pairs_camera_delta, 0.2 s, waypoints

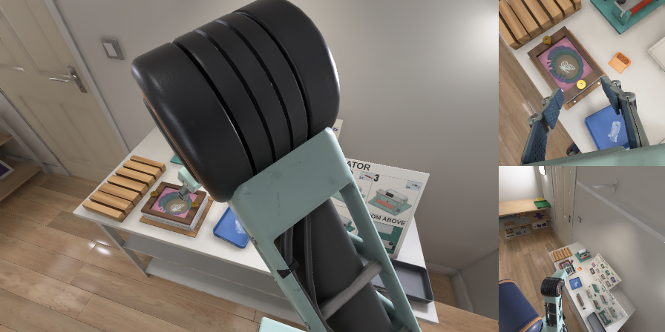R -176 68 731, -31 36 88, 64 -60 47, 70. Base. Head 17 46. Camera 766, 0 -70 -72

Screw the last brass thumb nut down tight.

position x=+6 y=+2 z=-8 rotation rx=+4.5 ry=-2.9 rz=-0.9 | base forward=+0 left=+0 turn_left=+0.0
